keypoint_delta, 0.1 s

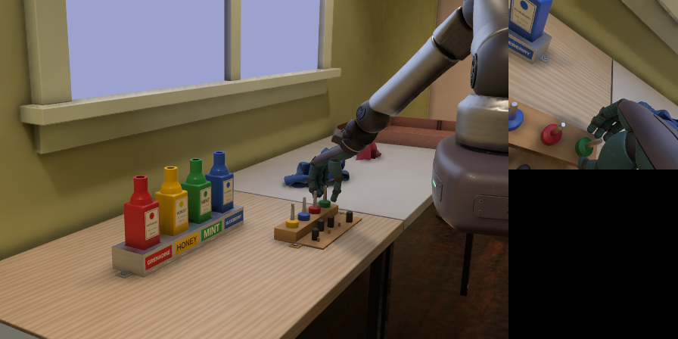R 181 399 1382, 0 100 0, -75 0 66, 35, tips 15 20 125, 21 71 125, 4 70 126, -12 72 122, -27 73 109. Base. Camera 458, 0 24 97, 100 -1 0

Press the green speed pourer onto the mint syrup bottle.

R499516500494500506507500495t500505500i500495500m500494500r500495500l500495500 B500500500
